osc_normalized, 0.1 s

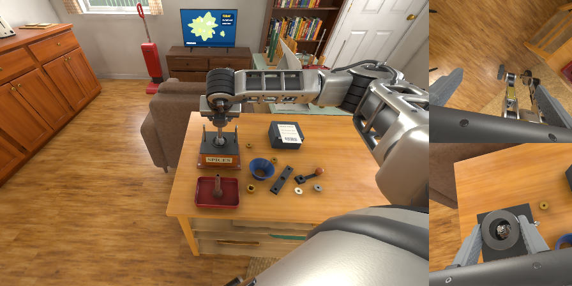R 508 -257 208, 50 -28 -82, -49 -87 0, 54. L 417 287 427, 0 0 -100, 0 -100 0, 110. Base. Head -27 46. Camera 112 -37 548, 62 -31 -72, -45 -89 0

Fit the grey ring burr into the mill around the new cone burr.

[0.003, -0.002, -0.114, 0.000, 0.000, 0.000, 0.21, 0.000, 0.000, 0.000, 0.000, 0.000, 0.000, -1.00, 0.000, 0.000, 0.000, 0.000, 0.000]
